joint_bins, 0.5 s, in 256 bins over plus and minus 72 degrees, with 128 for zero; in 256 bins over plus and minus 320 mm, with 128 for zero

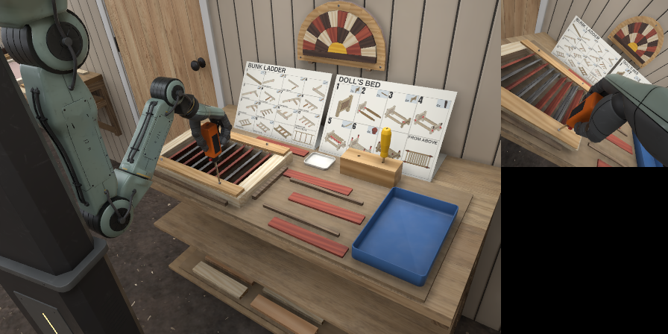R joints 10 -9 141 -2 -94 3, 455 -56 1049, 2 -1 -100, 97 -24 2, 36, tips 19 30 148, 28 84 150, 5 85 150, -16 78 145. Torso joints 770. Camera -413 -659 1642, 73 40 -56, 41 -91 -12

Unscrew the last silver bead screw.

128 126 125 128 133 128 45 128 128 128 128 128 128 128 128 128 128 128 128 128
